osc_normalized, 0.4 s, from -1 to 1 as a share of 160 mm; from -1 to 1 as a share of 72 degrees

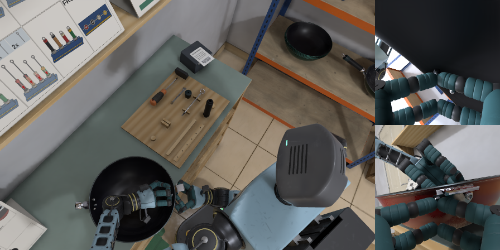R 272 190 61, 50 81 31, 87 -47 -16, 0, tips 19 -8 109, 19 8 109, -19 6 111, -19 -7 112. L 286 175 91, -23 -94 -26, 68 4 -74, 0, tips 19 7 110, 19 -7 109, -19 -5 108, -19 5 108. Base. Camera 105 348 1090, 32 -34 -88, -60 -80 9

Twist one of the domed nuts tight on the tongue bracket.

[0.000, 0.000, 0.000, 0.000, 0.000, 0.000, 1.00, 0.000, 0.000, 0.000, 0.000, 0.000, 0.000, 0.000, 0.000, 0.000, 0.000, 0.000, 0.000, -0.002, -0.001, -0.001, -0.013, -0.024, -0.018, 1.00, 0.000, -0.006, -0.011, 0.000, 0.008, -0.011, 0.000, 0.008, -0.012, 0.000, -0.013, -0.013, 0.000, 0.000, 0.000]
